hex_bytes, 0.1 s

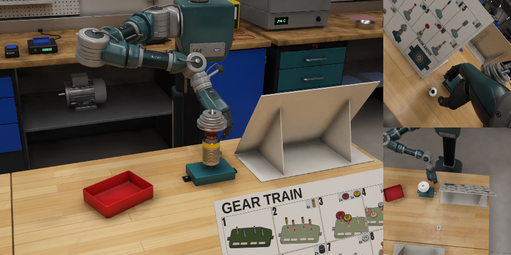R 93 623 1365, 0 100 -1, 66 -1 -75, 50, tips 15 14 124, 24 80 125, 7 80 125, -10 41 65, -21 39 59. Base. Camera 1583, 1 41 91, 100 -1 0

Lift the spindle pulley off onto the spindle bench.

7BD8366D67FB8028543AB7FF7EB8018008108018008148008007F4803800800800800800800
